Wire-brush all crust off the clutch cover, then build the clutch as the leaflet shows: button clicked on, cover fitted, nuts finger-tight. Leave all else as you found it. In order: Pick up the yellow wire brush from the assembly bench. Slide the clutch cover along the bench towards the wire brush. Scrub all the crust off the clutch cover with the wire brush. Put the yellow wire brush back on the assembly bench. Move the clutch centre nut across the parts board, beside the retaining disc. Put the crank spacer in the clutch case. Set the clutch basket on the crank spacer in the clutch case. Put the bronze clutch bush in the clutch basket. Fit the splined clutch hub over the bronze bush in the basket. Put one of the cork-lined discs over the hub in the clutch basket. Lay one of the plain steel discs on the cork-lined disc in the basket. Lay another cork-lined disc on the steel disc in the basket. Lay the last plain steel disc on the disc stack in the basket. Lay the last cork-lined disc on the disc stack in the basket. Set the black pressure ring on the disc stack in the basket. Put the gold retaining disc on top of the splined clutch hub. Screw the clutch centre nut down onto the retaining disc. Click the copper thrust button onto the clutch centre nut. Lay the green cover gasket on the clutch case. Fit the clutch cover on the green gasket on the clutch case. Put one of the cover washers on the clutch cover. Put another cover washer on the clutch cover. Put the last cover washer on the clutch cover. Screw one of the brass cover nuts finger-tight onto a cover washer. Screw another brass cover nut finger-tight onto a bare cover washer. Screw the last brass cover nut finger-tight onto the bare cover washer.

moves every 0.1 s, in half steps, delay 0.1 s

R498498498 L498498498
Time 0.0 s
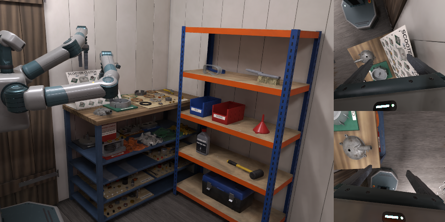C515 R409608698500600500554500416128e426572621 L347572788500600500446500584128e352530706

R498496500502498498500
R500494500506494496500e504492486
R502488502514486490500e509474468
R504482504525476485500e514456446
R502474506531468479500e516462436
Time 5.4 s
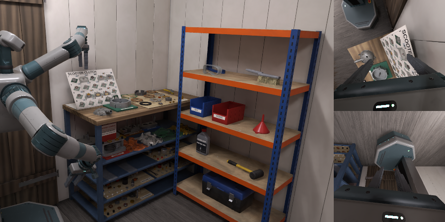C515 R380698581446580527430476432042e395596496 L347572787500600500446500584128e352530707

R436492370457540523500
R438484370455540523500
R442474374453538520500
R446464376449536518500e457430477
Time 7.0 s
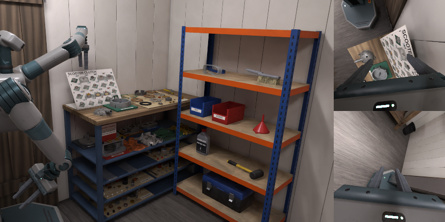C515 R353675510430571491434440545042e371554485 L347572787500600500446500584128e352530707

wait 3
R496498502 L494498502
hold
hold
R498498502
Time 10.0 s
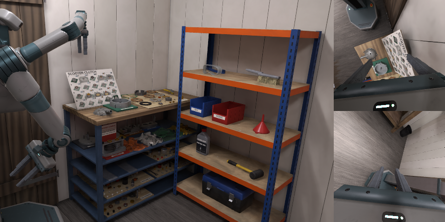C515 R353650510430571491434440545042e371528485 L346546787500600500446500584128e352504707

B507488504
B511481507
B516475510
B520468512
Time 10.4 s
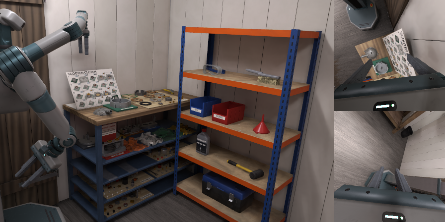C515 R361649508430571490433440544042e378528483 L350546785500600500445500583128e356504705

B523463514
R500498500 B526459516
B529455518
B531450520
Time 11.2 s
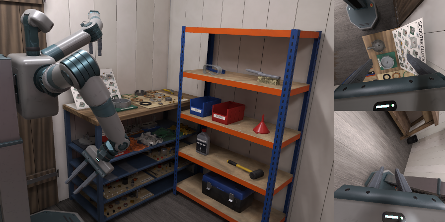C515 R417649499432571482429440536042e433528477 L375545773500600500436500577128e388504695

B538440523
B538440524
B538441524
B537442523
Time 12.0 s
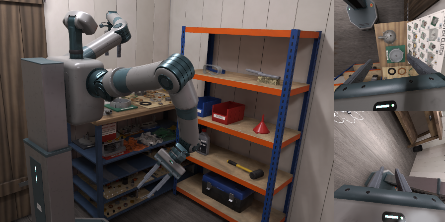C515 R488650497435571473424440526042e507528477 L409545763500600500426500567128e432504687

B526459516
B523464515
B519469512
B515475510
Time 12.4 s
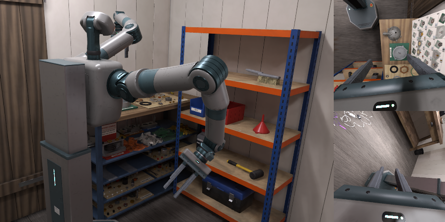C515 R512650498436570470423440523042e534528479 L421546760500600500423500563128e448504686

B511481507
B508488505
B504494502
hold
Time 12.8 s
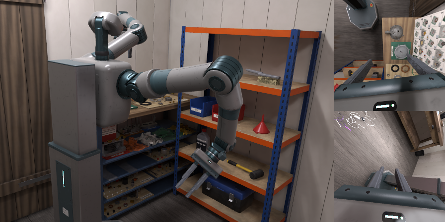C515 R522650499436570468423440522042e547528481 L425545759500600500421500562128e456503685

hold
hold
hold
hold
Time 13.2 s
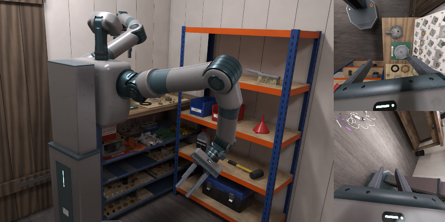C515 R522649499437571468423440522042e547528481 L425545759500600500421500562128e456504685

hold
hold
hold
hold
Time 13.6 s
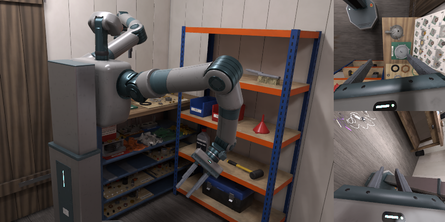C515 R522650499437571468423440522042e547528481 L426546759500600500422500562128e457504685

L494498500
L490498500500500504500
L484498501500498506500
L476496503502496510500
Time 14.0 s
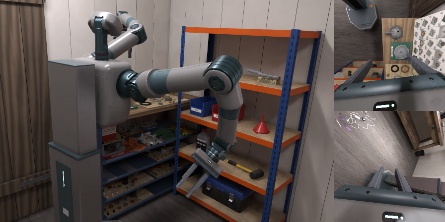C515 R522650499437571468423440522042e547528481 L425545759499600500421499562128e456504685

L468494505502496514500
L460492505501496518500
L452490504501494522500
L444488504501492524500
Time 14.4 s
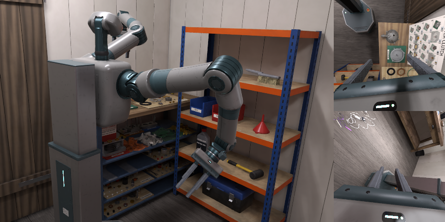C515 R522650499437571468423440522042e547528481 L419544760489599501420491560128e457505686

L438484504503492528500
L430478506503492532500e507532516
L424472506503492536500e505534520
L418466505503492540500e505538522
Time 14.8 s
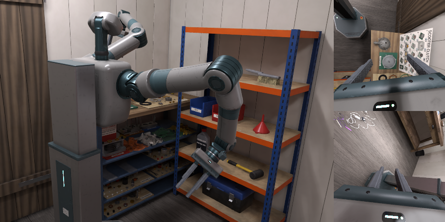C515 R522650499437571468423440522042e547528481 L408541761471596501420476555128e458509688

L412458503503492544500e505540522
L408450501503494546500e503542526
L404440501500494550500e501546526
L402430499500496554500e499548532
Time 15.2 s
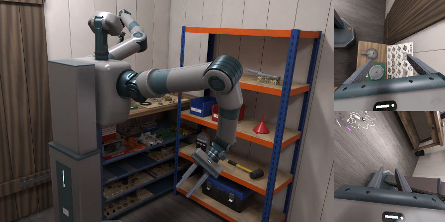C515 R522650499437571468423440522042e547528481 L393533761447585501428454551128e458515692

L400418497498498558500e499552532
L402404493494498562500e497556532
L408390489488500566500e493558536
L418372485484500570500e489562538
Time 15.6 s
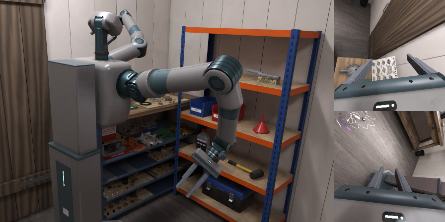C515 R522650499437571468423440522042e547528481 L375518761420560498448432552128e458524698

L430352484476502573500e485562540
L445332482468504575500e481556539
L461320483460504573500e479546535
L476320485454502567500e475534533
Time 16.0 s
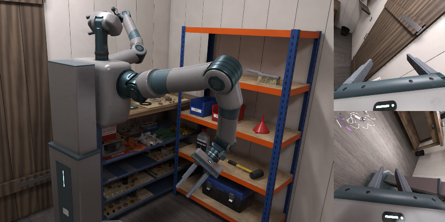C515 R522649499437571468423440522042e547528481 L364490758402519493481426565128e455534704

L488328490448500560500e473522531
L494338492446496554500e471514529
L500348496444494550500e471506527
L502354500442492546500e471500523
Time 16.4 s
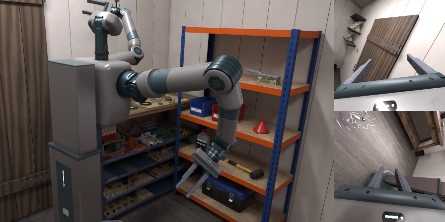C515 R522650499437571468423440522042e547528481 L363460756402481493504448585128e450537710

L504360504441488544500e469494523
L506366506441486544500e469488523
L508374512441484544500e469490521
L511382518441482544500e469488521
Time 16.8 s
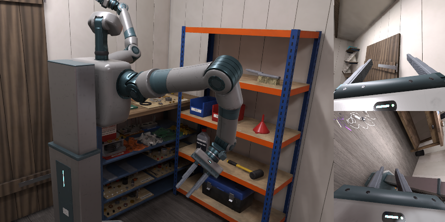C515 R522650499437571468423440522042e547528481 L364435757411454499506485599128e445535714

L515390527441482544500e469488519
L521398535442482546500e471490517
L527406541444482548500e473492515
L536416547446482552500e475494515
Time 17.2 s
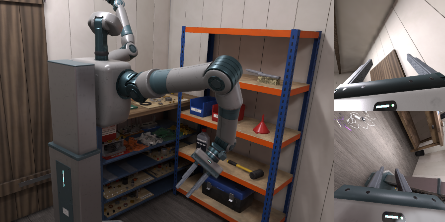C515 R522650499437571468423440522042e547529481 L369415762426433510493522597128e439533717

L544426549452484556500e478498513
L554438550458486559500e480502511
L563448544464486561500e482502511
L571456532472486563500e484500511
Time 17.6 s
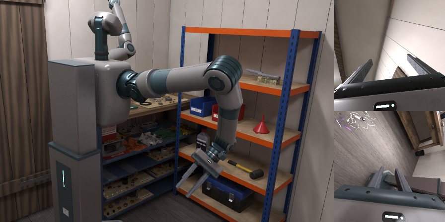C515 R522650499437571468423440522042e547529481 L378402771450417526472544585128e435531719

L577462519480486565500e486500510
L580470507490484566500e484502509
L578478497496482564500e480500511
L570488490504482562500e484496507
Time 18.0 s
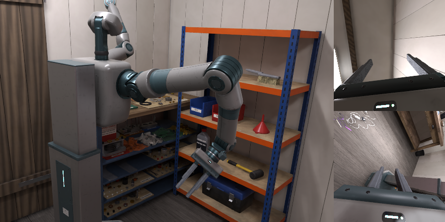C515 R522650499437571468423440522042e547528481 L393396775483407533446537576128e433531721

L558498488510484558500e488490504
L540508491516490551500e490482500
L516520501517496537500e494472496
L491528516517504523500e498464488
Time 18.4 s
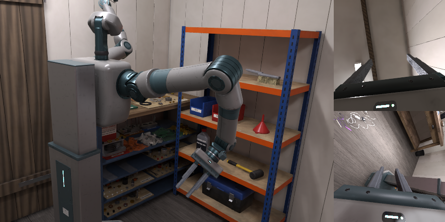C515 R522650499437571468423440522042e547528481 L404396774513405527431511571128e430529721

L477532527514512508500e503458484
L473532529512518498500e505454480
L477532527512520492500e507458478
L485532520514522488500e509460476
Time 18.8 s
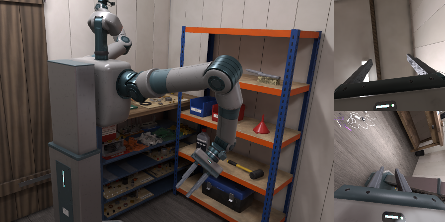C515 R522650499437571468423440522042e547528481 L401402778520404517436500577128e430522719

L492530512515520484500e509462480
L494528504517520483500e511464476
L498526496519518481500e509464476
L500526488521518479500e509464474
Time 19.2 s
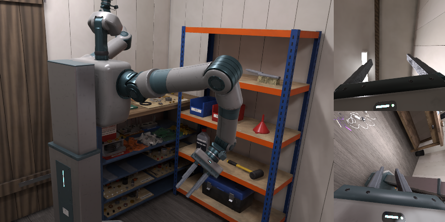C515 R522649499437571468423440522042e547528481 L400408780512401505446497584128e432515715

L503526482521516477500e509466474
L505524476521514475500e509468474
L505522472521512473500e509470476
L505522468521512471500e509470476
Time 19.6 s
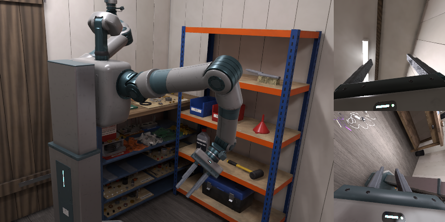C515 R522650499437571468423440522042e547528481 L402412777497400491454493589128e434508710

L503520466519510471500e507470476
L503522466517508469500e507474476
L503522464517508469500e507476476
L503522464515508466500e507476478
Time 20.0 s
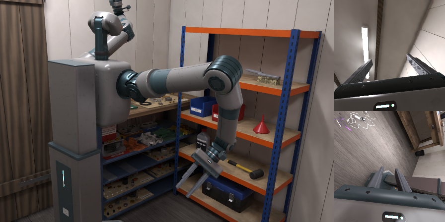C515 R522650499437571468423440522042e547529481 L404417771477405480458491590128e435503705

L503522464513506466500e505478478
L505522464511506466500e505478478
L505522464511504466500e503482480
L505520464509504468500e505482482
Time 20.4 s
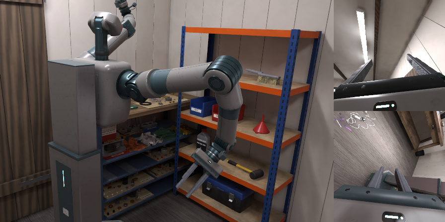C515 R522650499437571468423440522042e547528481 L406421765457414473460492591128e437498700

L503520466507504468500e505484482
L503520468505504470500e505484482
L505520470505504472500e505486484
L505518472503502472500e502490486
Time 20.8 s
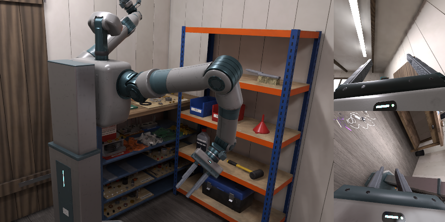C515 R522650499437571468423440522042e547528481 L407425759441425471461496592128e438494696

L505518474501502474500e504490488
L505518476501502476500e502492488
L503516476501502478500e502492488
L503514478501502480500e502494490
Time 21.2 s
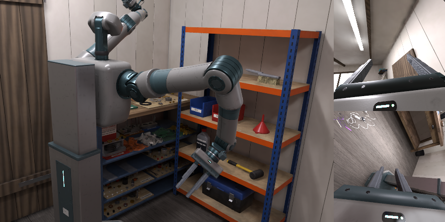C515 R522650499437571468423440522042e547528481 L409428754429435472462501593128e439491693

L503512482501502484500e502496492
L503510484500502486500e502496494
L500508488498502488500e502498494
L498506490498502490500
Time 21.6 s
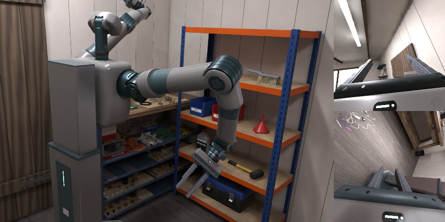C515 R522650499437571468423440522042e547528481 L411430751423443473464505593128e439490690

L498506492500502492500
L498504494500500494500
L496502496
hold
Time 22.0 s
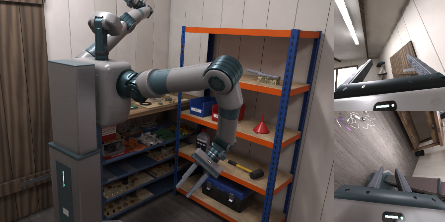C515 R522650499437571468423440522042e547528481 L411431750420446474465507593128e440489689

hold
hold
hold
L496490500500500504460
L500478500502500512460
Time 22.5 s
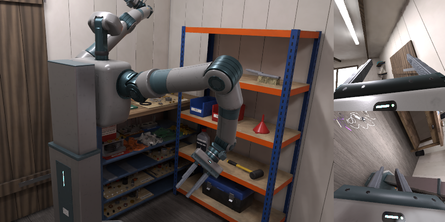C515 R522650499437571468423440522042e547528481 L411431750420446474465507593125e440489689

L502456498503498522460e508514506
L506436498505496532460e512522512
L508424498505494538460e511526516
L512418498505494542483e501518518
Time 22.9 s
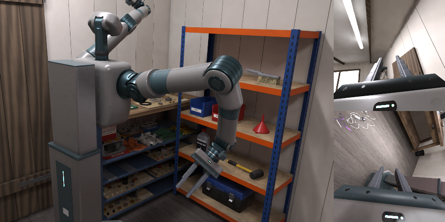C515 R522650499437571468423440522042e547528481 L413423750429436471462500593037e440491690

L512416498505494544500e491508520
L512416498504494546500e479500521
L516420501504494546500
L522426503501492544500
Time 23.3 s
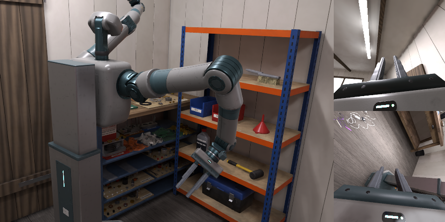C515 R522650499437571468423440522042e547528481 L416408749450420466461486591032e439492693

L532434507497490544500
L540442511493486544500
L544446513491486544500
L546448515489484542500
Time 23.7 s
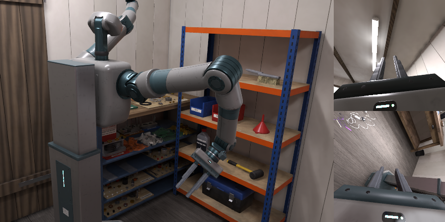C515 R522650499437571468423440522042e547528481 L423396751476409465460477589032e435492697

L546450515489484542500
L545454517489484542500
L545458521487482540500
L543464525485480538500
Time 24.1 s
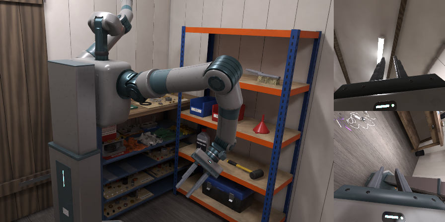C515 R522650499437571468423440522042e547528481 L432387754504404471458472586032e431491699

L543472533485476534500
L541480537483474531500e486492504
L539486543481472531500e490492500
L537488545481472531500e492492498
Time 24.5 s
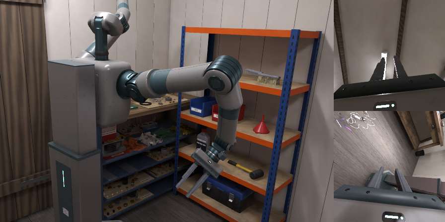C515 R522650499437571468423440522042e547528481 L441382760527405483451471582032e428490700

L537488545481472529500e490494502
L535490545483470529500e488492502
L528492547483468527500e490494500
L520494549483466523500e492494498
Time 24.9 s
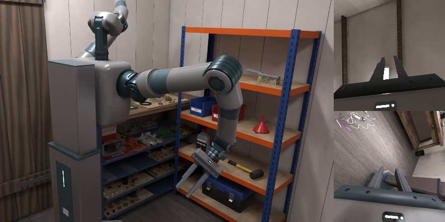C515 R522650499437571468423440522042e547528481 L448381769547412500442469576032e426489700

L510498550485464520500
L504500550485462518500
L500502552485460518500
L498502552487458518500
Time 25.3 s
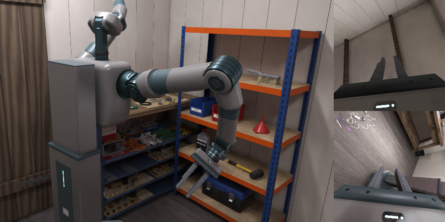C515 R522650499437571468423440522042e547528481 L451380778555419520430468564032e424488700

L498502552487458516500
L494502548489460516500
L489500542494458514500
L483496535498458512500
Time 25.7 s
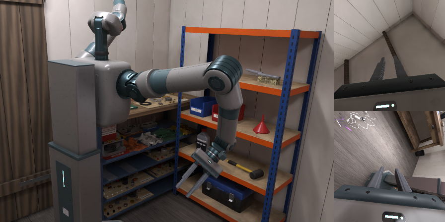C515 R522650499437571468423440522042e547528481 L451381787556427540419464547032e425487699

L479492529500456508500
L477492525502456508500e512498490
L475492523504456508500e512500490
L473490519504456508500
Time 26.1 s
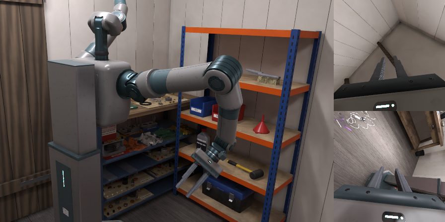C515 R522650499437571468423440522042e547528481 L448380793547430554412458523032e426487698

L475488515506458508500
L480486509510458508500
L488486500514460510500
L494484490518460511500
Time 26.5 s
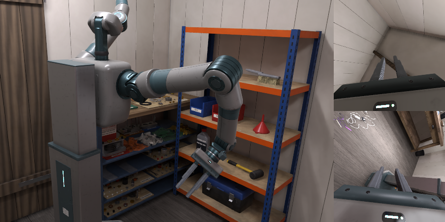C515 R522650499437571468423440522042e547528481 L445378796536430562412453497032e427487698

L497480480522462511500
L497480478522462511500
L497480478522464511500
L497482480522466509500
